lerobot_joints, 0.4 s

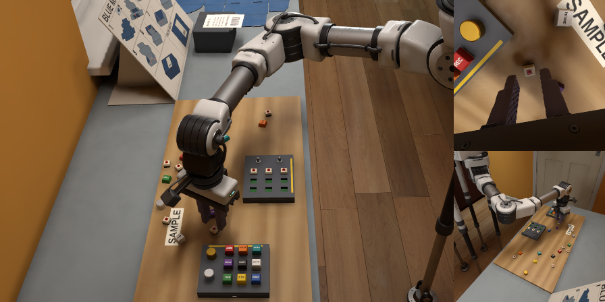R joints 36 81 -90 105 -98 93 10, 710 144 49, -1 0 -100, 86 -52 -1, 27. Torso joints 589. Base. Camera 570 855 885, 10 -73 -67, -99 -5 -9
{"j1.pos": 35.7, "j2.pos": 81.1, "j3.pos": -89.9, "j4.pos": 104.9, "j5.pos": -98.2, "j6.pos": 92.5, "j7.pos": 10.0, "grip.pos": 24, "t1.pos": 588.6, "forward.pos": 0.0, "left.pos": 0.0, "turn_left.pos": 0.0}

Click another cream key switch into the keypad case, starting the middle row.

{"j1.pos": 35.6, "j2.pos": 80.8, "j3.pos": -90.2, "j4.pos": 104.7, "j5.pos": -98.8, "j6.pos": 92.0, "j7.pos": 10.4, "grip.pos": 24, "t1.pos": 588.6, "forward.pos": 0.0, "left.pos": -0.2, "turn_left.pos": 0.0}
